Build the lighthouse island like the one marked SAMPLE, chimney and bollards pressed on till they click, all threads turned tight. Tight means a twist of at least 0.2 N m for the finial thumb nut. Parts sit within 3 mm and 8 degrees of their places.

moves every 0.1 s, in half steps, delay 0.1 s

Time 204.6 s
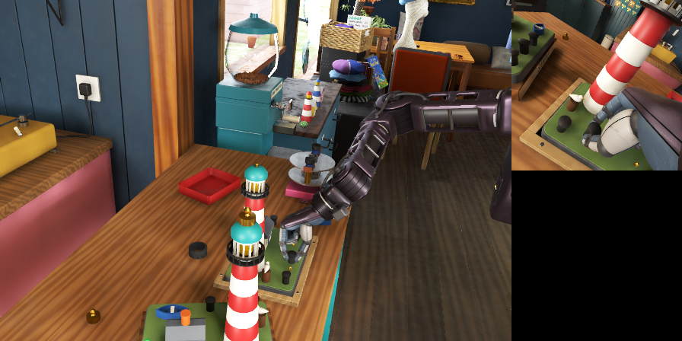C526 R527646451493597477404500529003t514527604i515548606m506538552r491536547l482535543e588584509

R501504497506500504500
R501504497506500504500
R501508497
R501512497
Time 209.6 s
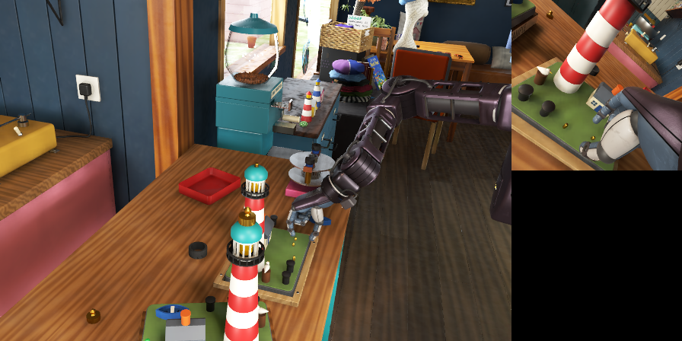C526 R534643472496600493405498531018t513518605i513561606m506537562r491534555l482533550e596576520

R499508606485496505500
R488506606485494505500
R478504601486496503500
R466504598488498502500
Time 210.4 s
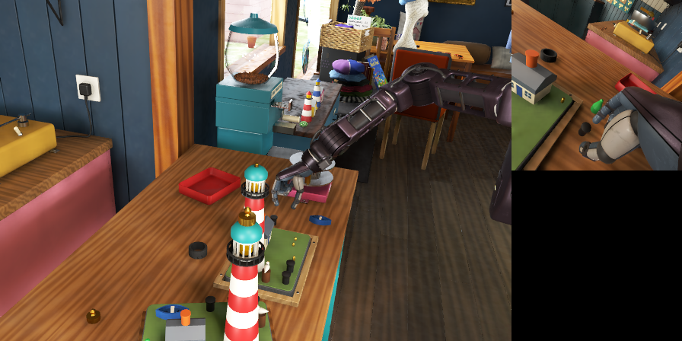C526 R526645507493597477404500528018t513518605i513561606m506537562r491534555l482533550e607571530

hold
hold
hold
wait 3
R501498496
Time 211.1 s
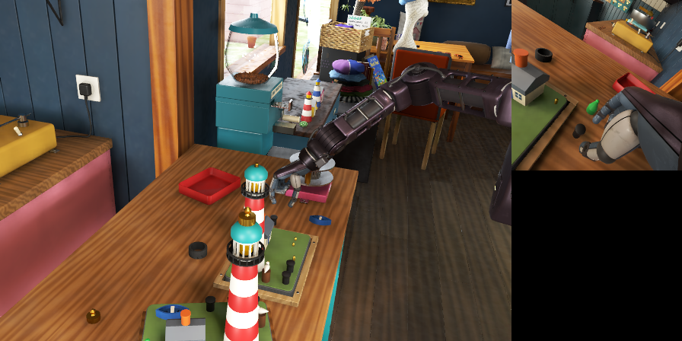C526 R525646507493597477404499528018t513518605i513561606m506537562r491534555l482533550e607571529

hold
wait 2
R490514497
R480530496
R477540495
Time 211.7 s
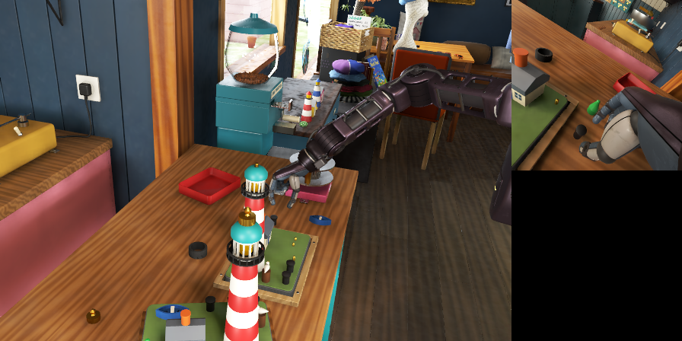C526 R524647507493597477404499528018t513518605i513561606m506537562r491534555l482533550e607572529

R482542491
R490540491
R496536489
R497522492
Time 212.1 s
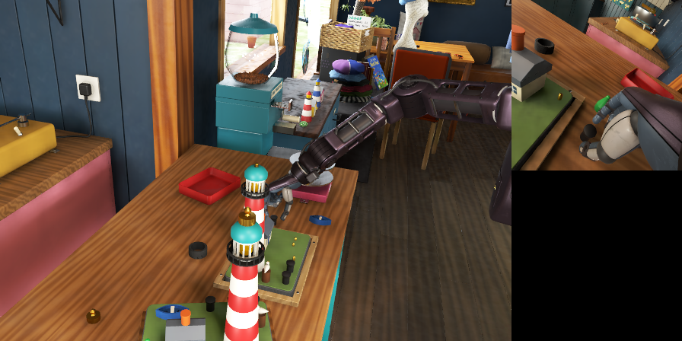C526 R521656506493597477404500528018t513518605i513561606m506537562r491534555l482533550e602578525

hold
hold
Rt500505500i500494500
hold
Rt500505500i500494500
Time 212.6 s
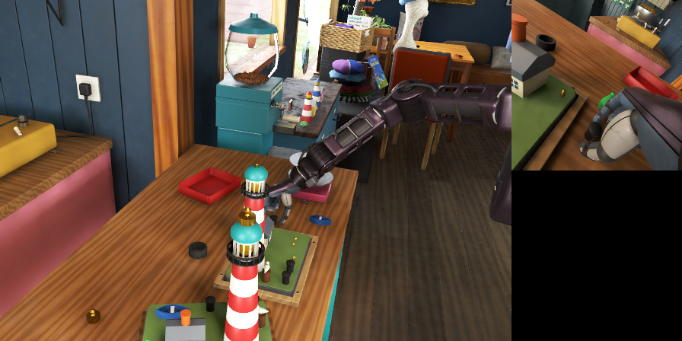C526 R521658505493597477404499528016t513519605i513560606m506537562r491534555l482533550e602580524

Rt500504500i501494500
Rt500504500i501494500
Rt500504500i501494500
Rt499504500i500494500
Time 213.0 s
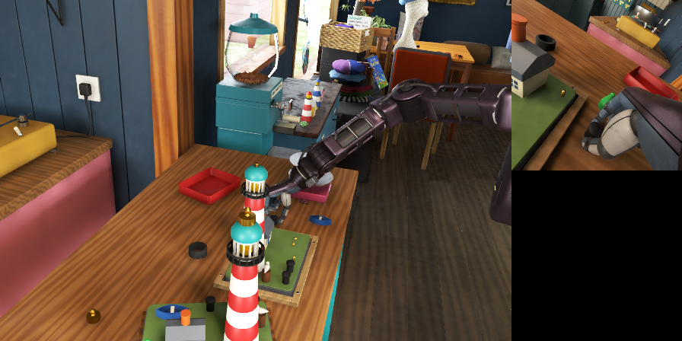C526 R521658505493597477404499528007t513525605i513552606m506537562r491534555l482533550e602580524

Rt500503499i500496499
Rt500508497i501491496m500500499r500500499l501500498
R501500497t501514495i502486494m500500497r500500497
R501496497t502516495i503486494
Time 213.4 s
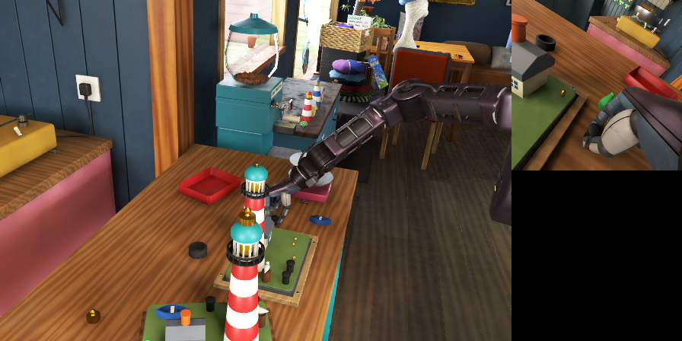C526 R521658505493597477404499528004t513526604i513548605m506537562r491534555l482533550e602580524

R502478495m500500497l501500498
R506458492t502512496i502489496m500500497r500500498l501500498e506470511
R518448473500502500500t502507498i500493498r500500498e517470518
R531450449501504502500t501506498i499495498m500500497r500500498l500500498e526482521
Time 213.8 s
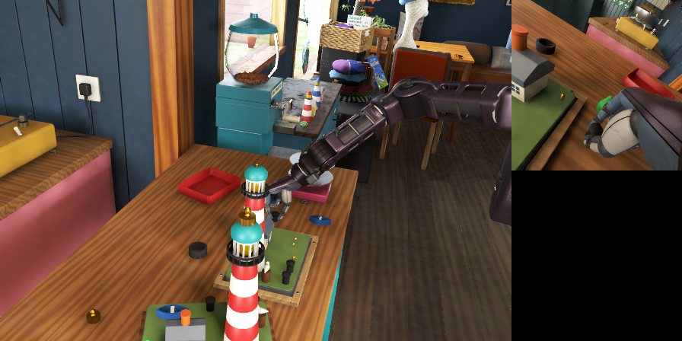C526 R521654505493597477404499529002t512528604i515548605m506537558r492534552l483533547e603578525

R541464422501506502500t502506499i500494498r500500498e522500516
R543478405501506502500t502507498i501492497m500500498
R537490392t502509498i502490497m500500498r500501498l500501498
R525494388499500498500t501511496i502489496
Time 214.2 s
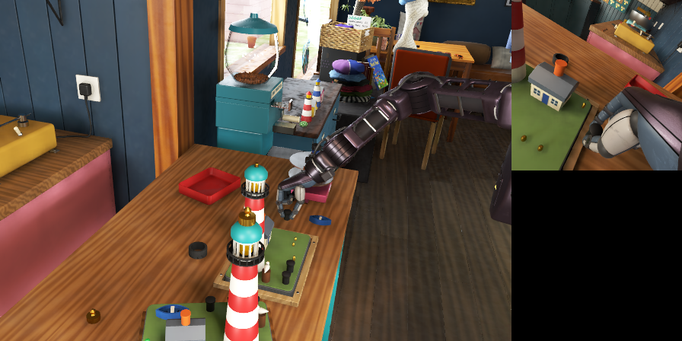C526 R529646489490597478405498532003t513527604i513549605m506537555r492534550l482533545e606578527

R510498382t501512496i502488496m500501498r500501498e452518459
R499500386499494498500t501514496i502487495l500501499e445514451
R491500406499494498500t501508498i501491497r500501499
R488500430499494498500t501505499i500494498
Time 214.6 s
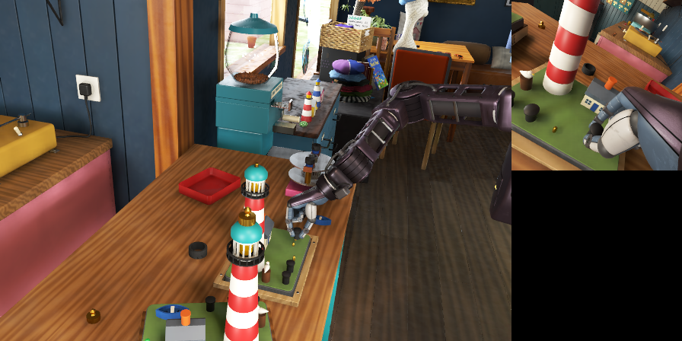C526 R531646469492597478405499531002t513528604i514548605m506538553r492535548l482534544e599581521

R493500460m500500501
Rt502505498r500500501
Rt502506498l500500501
hold
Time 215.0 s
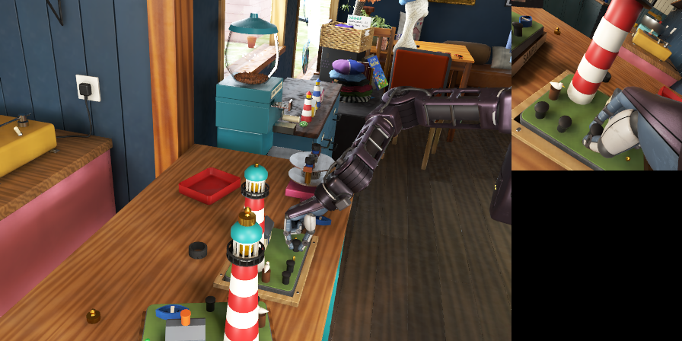C526 R530646460493597477404500529003t513527604i513548605m506538554r492535548l482534543e594583516

hold
hold
hold
hold
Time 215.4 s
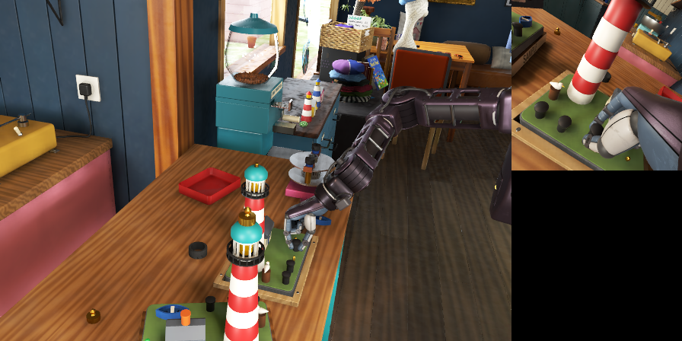C526 R530646460493597477404500529003t514528604i513548605m506538554r492535549l482534544e594583516

hold
R497506497499500503500
R496512495
R496516495t500505499m500499501
R499516496
R501514497
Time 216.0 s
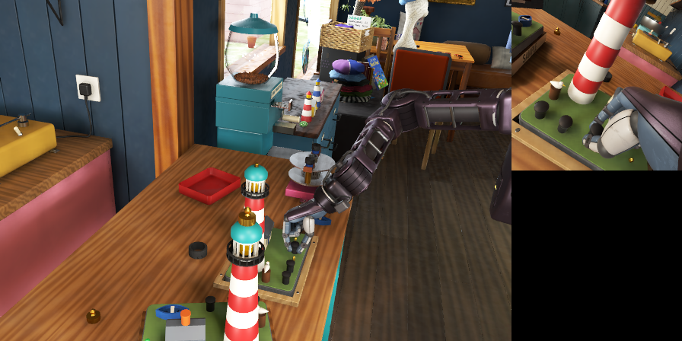C526 R529648460492597476404499529003t514528604i513548605m506538554r492535549l482534544e594584515

R501514497
R501516497
R501518497
hold
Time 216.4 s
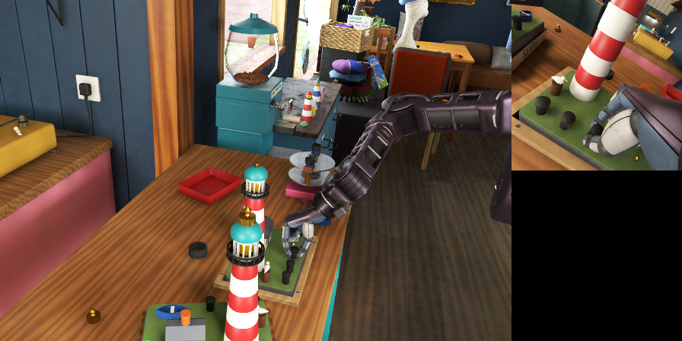C526 R529652460492597476404499529002t513527604i513548605m506537555r492535549l482534544e594587515

hold
hold
Rt500503499i500497499
R499500498500502500500t499500500i500499500
Rt500498500i500502500
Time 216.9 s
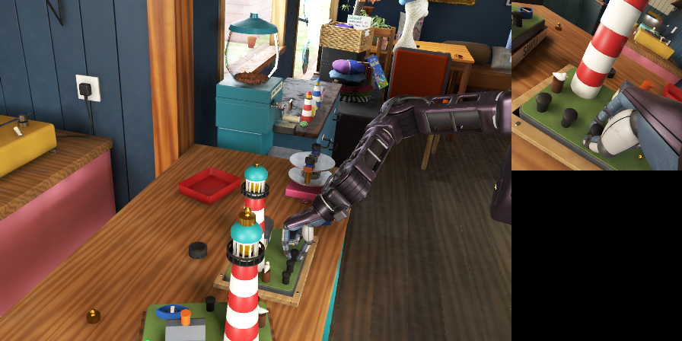C526 R529652460492597476404499529003t513527604i513548605m506537555r492535549l482534544e594588514

Rt500496500i499504500
Rt500492500i499511500m500500502r500500502l500500501
R502498499m500500504r500499504
R503480503504498499500t500497500m500500504r500500503l501498503e495478504
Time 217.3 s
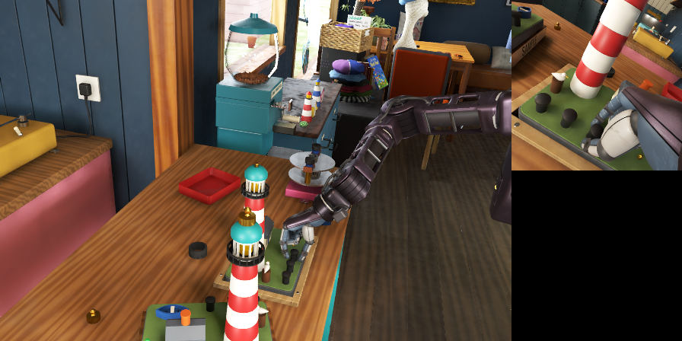C526 R529653460492597476404499529012t513521604i513555605m506537556r492535550l482534545e594588514

R504464505508498497500i500502500m500500504r500500503l501498503e492462507
R505460502509498497500m500499503l500500502
R510468499513500495500m499500503l500500501
R516482490521500493500r500500502l500500501
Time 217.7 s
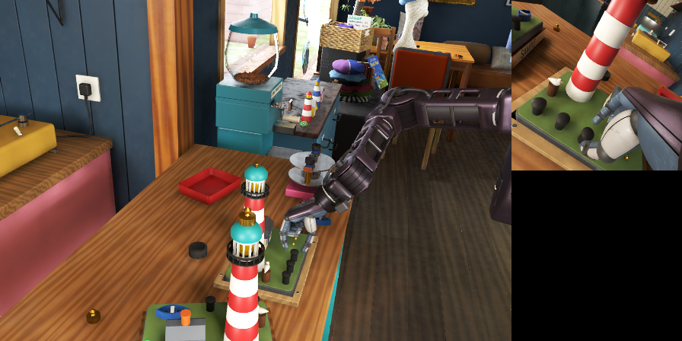C526 R530647461494598481404499528016t513519604i513559605m506536561r492535553l482533548e593583515

R519494483526500491500l500499502
R519498481525500491500m500500501
R516500484519500493500r500499501
R509504490511500496500
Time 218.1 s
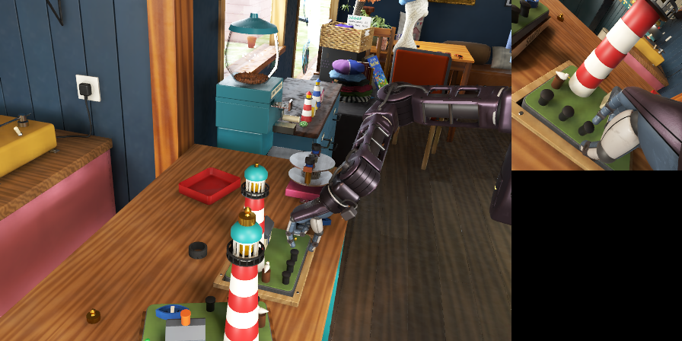C526 R534645459499600497404500529016t513520604i513559605m505536562r492535555l482532549e589579511

R505508496
R502512499
R502514499
R502518499
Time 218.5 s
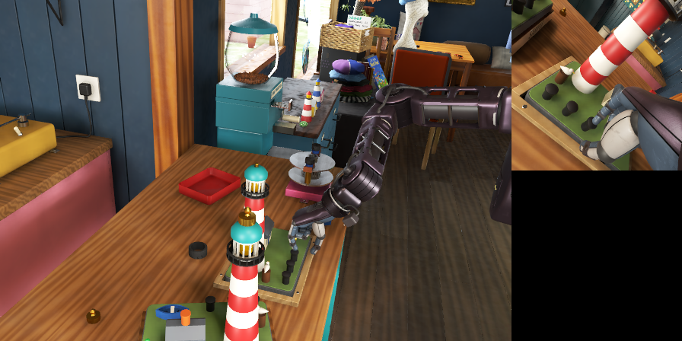C526 R534647459500600500404500528015t513520604i513559605m505536562r492534556l482532550e587580509

R504524501e501512497
R505532502e501514496
R503536503e501514496
R504536505i500502501
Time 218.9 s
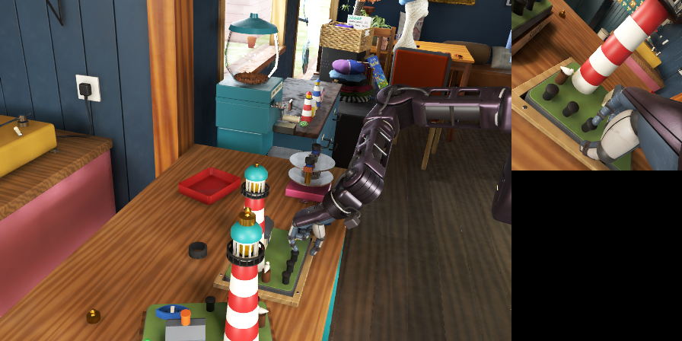C526 R534647459497600500404497528015t513520604i513557604m505536562r492534556l482532550e587580509

Ri499503502
Ri499504502
Ri499505502
Ri499505503
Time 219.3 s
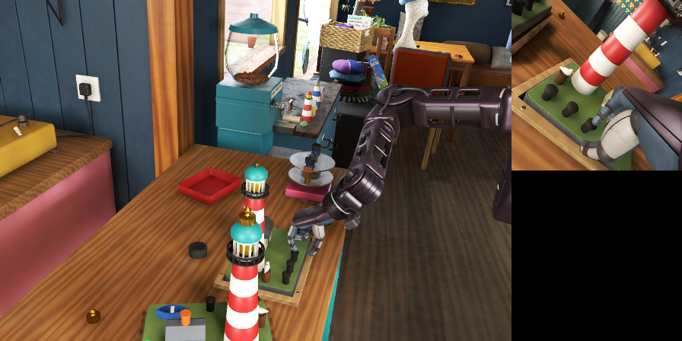C526 R534648459496600500404496528015t513520604i513557604m505536562r492534556l482532550e587580509

R507522502i499505503
R507504502i499506503
R504486511499502492500i499505502
R499466528498506494500
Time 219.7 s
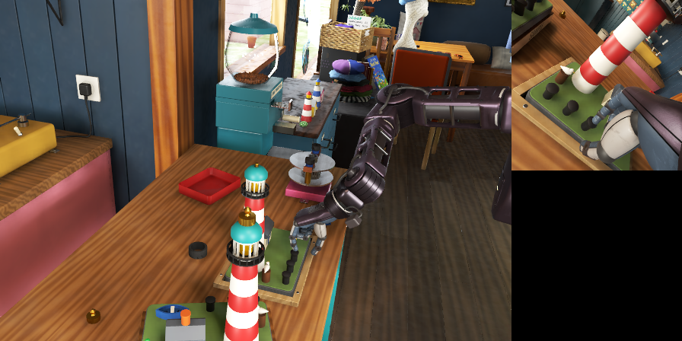C526 R535647459498600500404498528017t513520604i513561606m505536562r492534556l482532550e587580509

R495456553495512498500t500497500i500502499
R493462583489518500500i500499498e542470553
R484478607485526501500e552476558
R472488615484530503500e548492547
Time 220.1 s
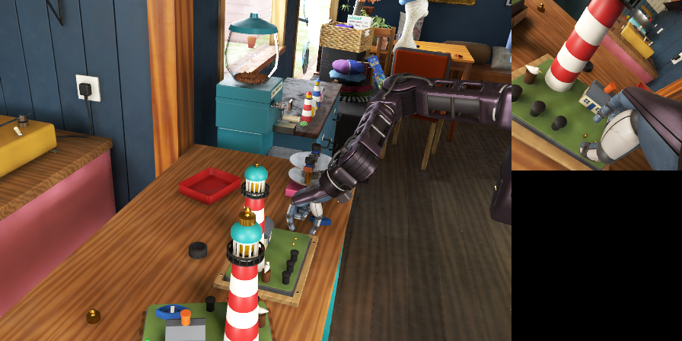C526 R534640472499600495407501537020t513517604i512563606m505536563r492534556l482532550e592575516

R458496612486534507500e540500535
R449500604486536509500e526508521
R439504598489536512500e508516504
R433510593491534511500e495518493
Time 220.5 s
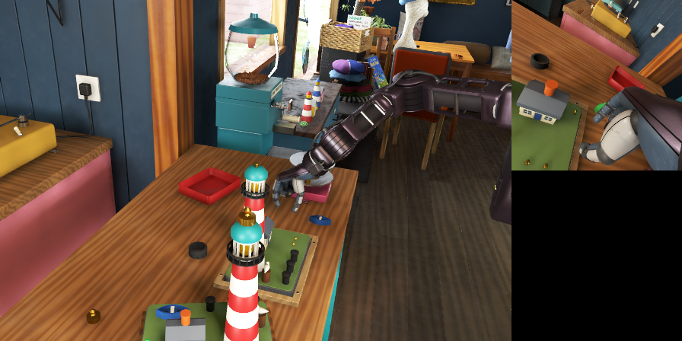C526 R523639496491598485420502560020t513517604i512563605m505536563r492534556l482532550e600575524

R439514580493528511500e487520486
R448514565497522510500
R467510539500514506500
R484504516
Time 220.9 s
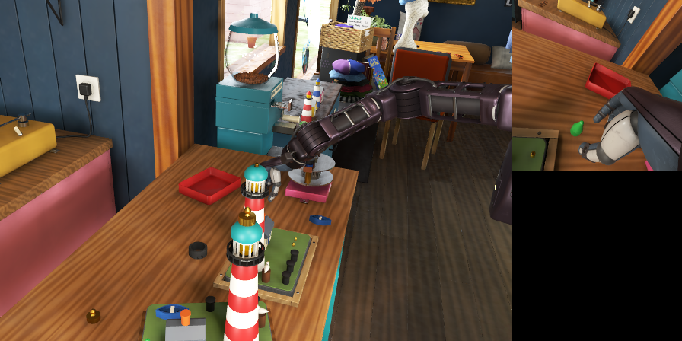C526 R512642510483597483431500572020t513517604i512563605m505536563r492534556l482532550e598578521

hold
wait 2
R501500496
hold
hold
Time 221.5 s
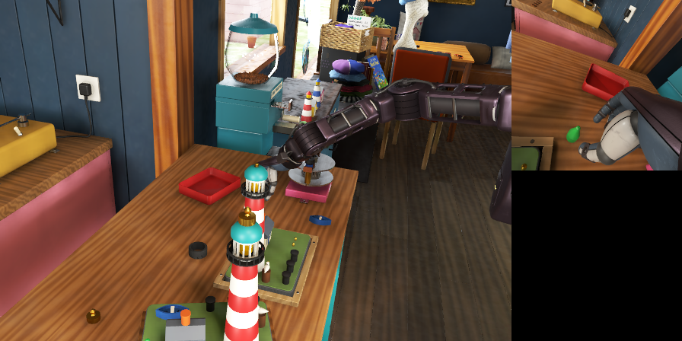C526 R511642511482597484431500573020t513517604i512563605m505536563r492534556l482532550e597579520

R501498496
hold
R501500496
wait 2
R491512503
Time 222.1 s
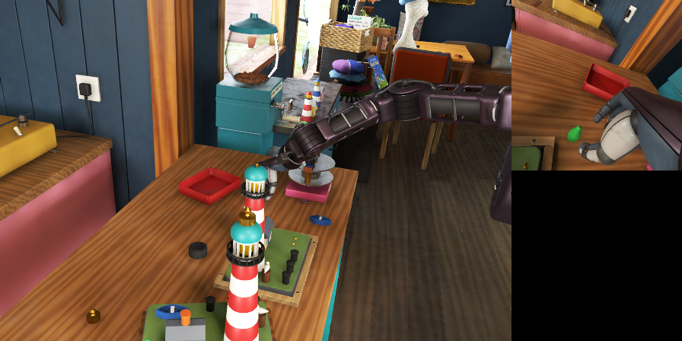C526 R511642510482597484431500573020t513517604i512563605m505536563r492534556l482532550e597579520

R482528508
R479538505
R481542500
R488542496
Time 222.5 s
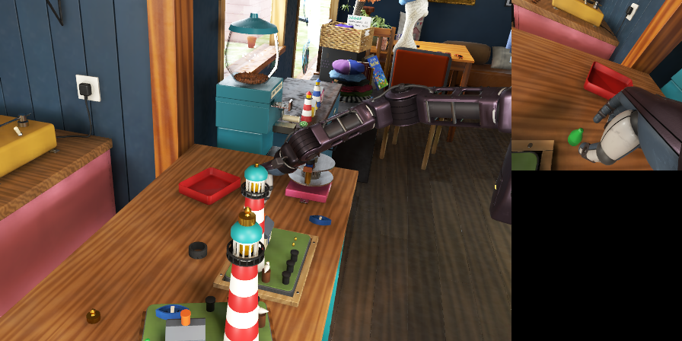C526 R508647512483597484431500573020t513517604i512563605m505536563r492534556l482532550e595582517

R492542494
R493540492
R495536491
R497522492
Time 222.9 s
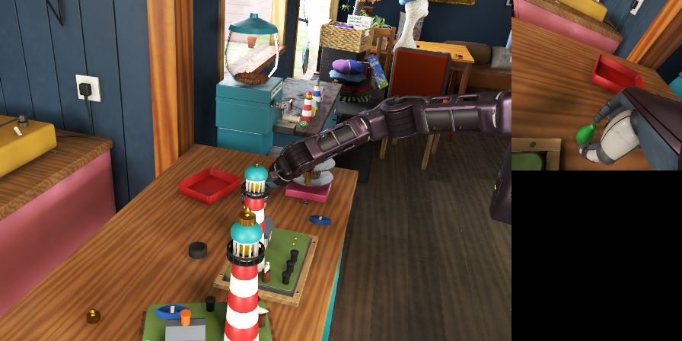C526 R506656511483597484431500573020t513517604i512563605m505536563r492534556l482532550e592588512

hold
hold
Rt500505500i500496500
hold
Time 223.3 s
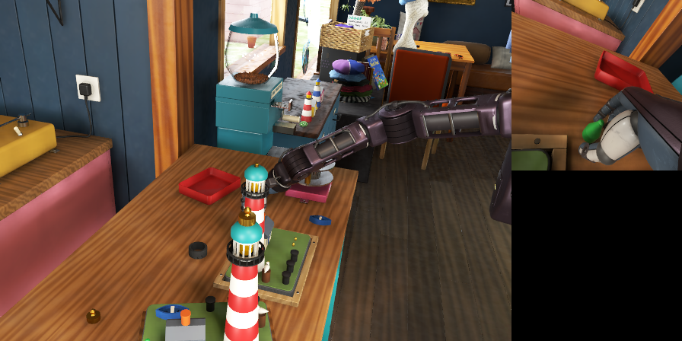C526 R506658511482597484431500573020t513517604i512563605m505536563r492534556l482532550e592590511

Ri500495500
Rt499504500i500495500
hold
Rt500504500i500495500
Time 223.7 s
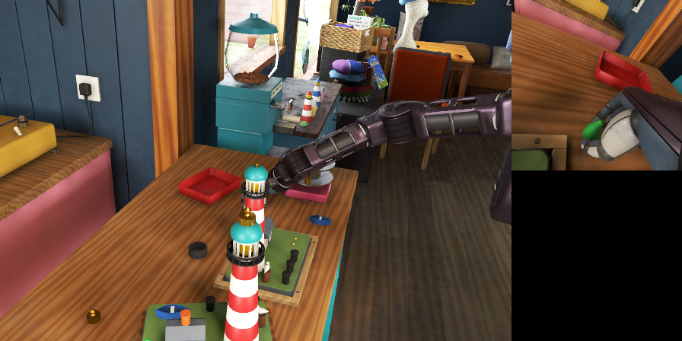C526 R506658511482597484431500573011t512523604i513556605m505536562r492534556l482532550e592590511

Rt500504500i500495500
Rt500502500i500497500
Rt501504499i501495499m500500499
Rt501510497i502490497m500500498r500500498l501501498
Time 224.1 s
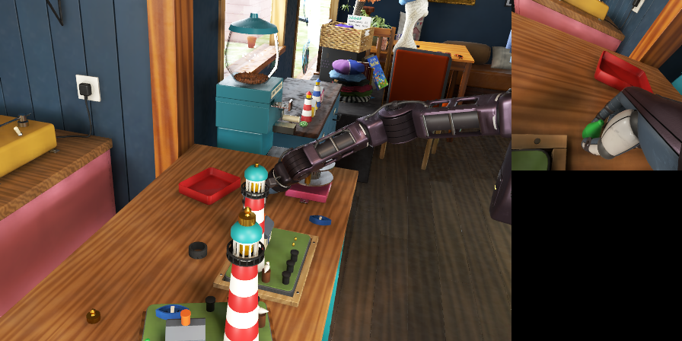C526 R506658511482597484431500573009t512524605i512555606m505536562r492534556l482532550e592590511

R499496498t501515495i502486495m500500497
R501478496i502486495m500500497r500500497e499480509
R502456493500498500500t501515495i502485495m500500497l500500498
R509448484500494500500m500500497r500500498
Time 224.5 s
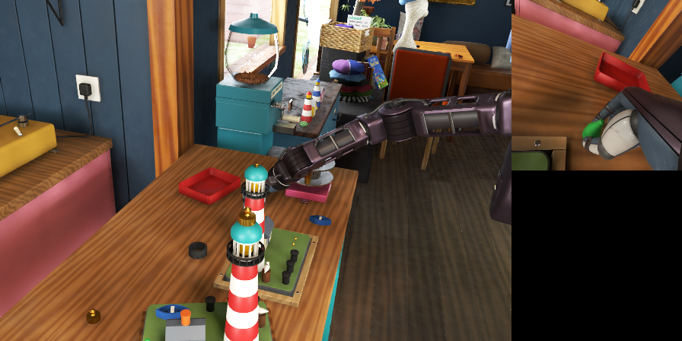C526 R506656510482597484431500573007t513526604i513553605m505536559r492534553l482533548e592589511

R517452469499486498500r500500498l500500498
R524464441499476498500m500500497r500500498l500501498
R526474421500468500500
R522486418500470500500m500500498r500500498l500501498
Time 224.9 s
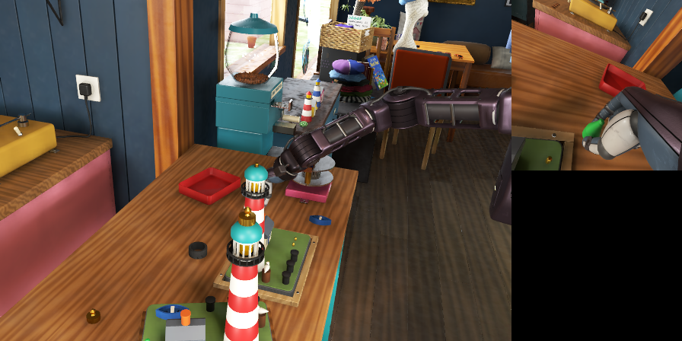C526 R510647500485597481421500561007t513526604i513553605m505537555r492534550l482534545e595582517

R515496433500476500500m500500498r500500498e498490501
R507500459e497494497
hold
Rm500501499r499501499l500501499
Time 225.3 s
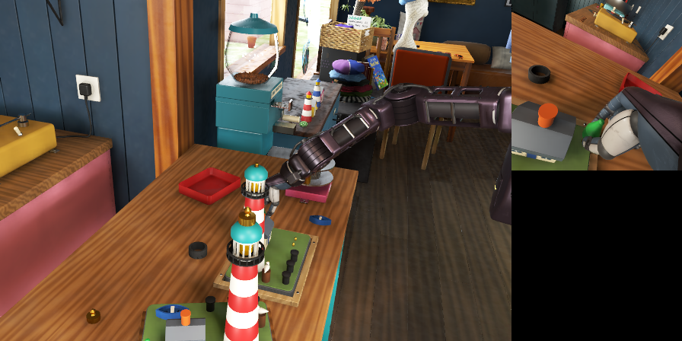C526 R512646491487597480415500553007t513526604i513553605m505537554r492534549l482534543e595581517

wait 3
Rr500501499
hold
hold
R502504499
R502510499501500502500
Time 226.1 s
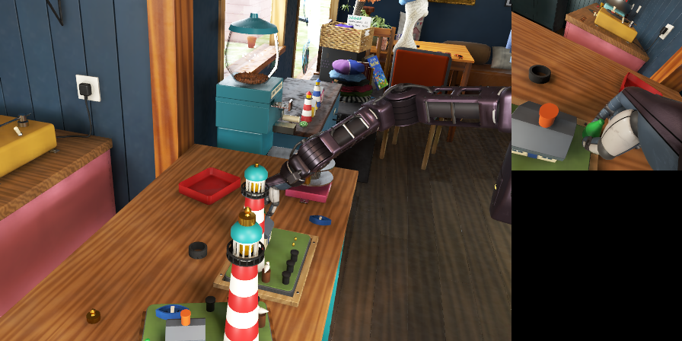C526 R512647491487597480415500553007t513526604i513553605m505538553r491535547l482535543e595581517

R502514499
R501514497
R501514496
R501514496
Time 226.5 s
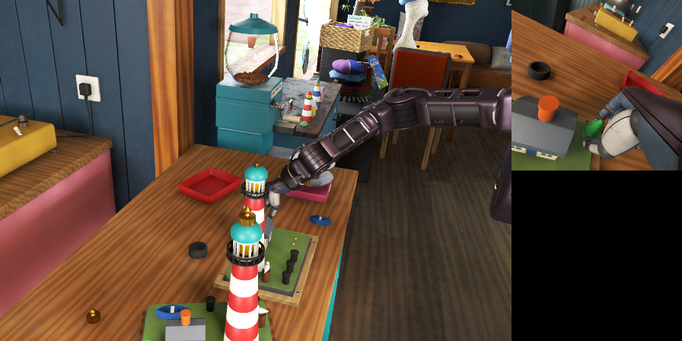C526 R512650492487597480415499553007t513526604i513553605m505538553r491535547l482535543e595583517

R501514497
R501516497
hold
R501504497
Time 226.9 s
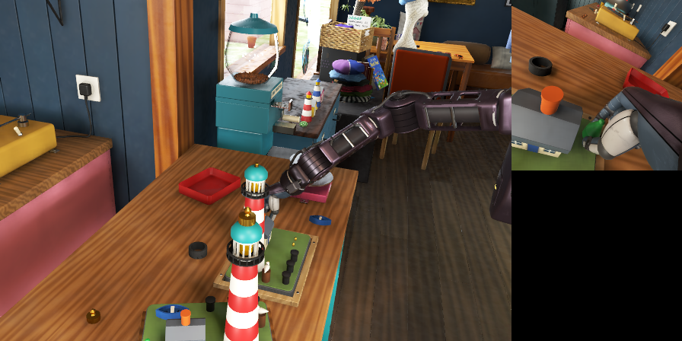C526 R512653492487597480415499553007t513526604i513553605m505538553r491535547l482535543e595585516

hold
hold
Rt501511497i502488496
Rt500504499i500496499
R501498497502502499500t500499500i500501500
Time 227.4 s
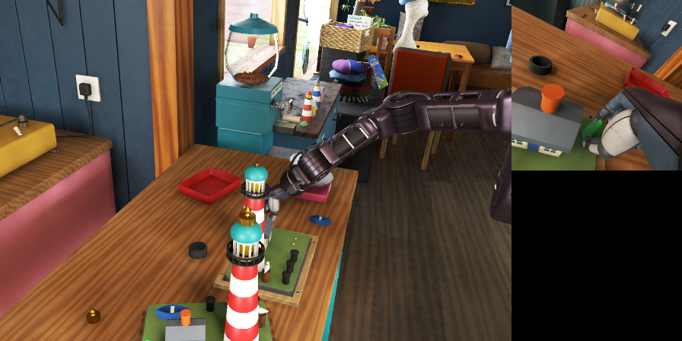C526 R512653492487597480415499553007t513526604i513554605m505538553r491535547l482535543e595586516

R502496499t500497500i500503500
R503482501500500500500t500495500i500505500
R506464504500498500500t500493500i500506500m500499504r500500503l500499503
R507446508t500495500i500504500m500498506r500499503e507460521
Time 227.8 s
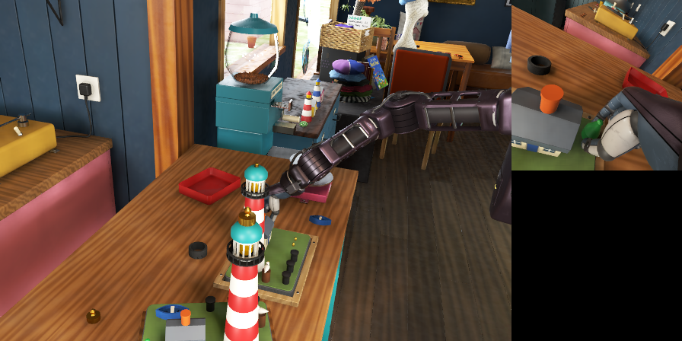C526 R512652492487597480415499553012t513523604i513557605m505538553r491535547l482535543e595585516

R509436507500498500500t500501500i500499500m500499506r500498506l501498505
R511430496500492500500i500497500m500500505l500500503
R513428476500482500500m500501504r500500504l500500502
R511434452500474500500t500501500m500500502r500500502l500500501
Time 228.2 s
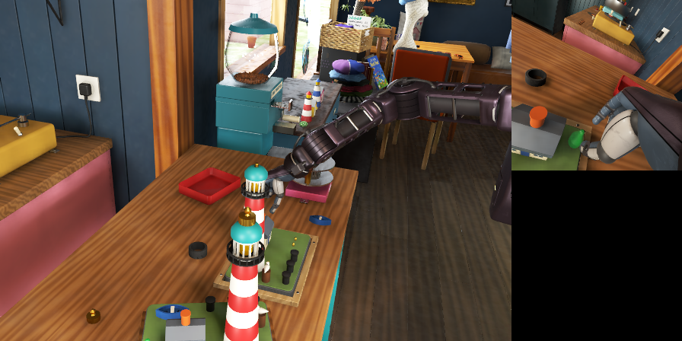C526 R514638493487597480413499550014t513521604i513559605m505536560r492533553l482534548e598575522

R509444429499468498500m500500501r500500502l500500501
R505460428499472498500m500500501e486470490
R501472441500478500500l500500501e485478488
R498486465500488500500e488486489
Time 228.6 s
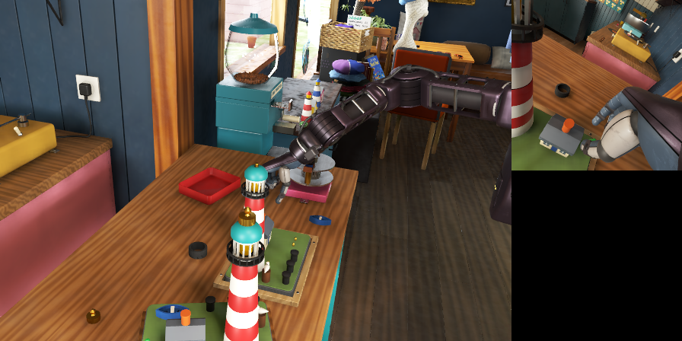C526 R516628481492597478405500532013t513521604i513558605m505536562r492534555l482534549e596569520

R501496485l501499501
hold
hold
hold
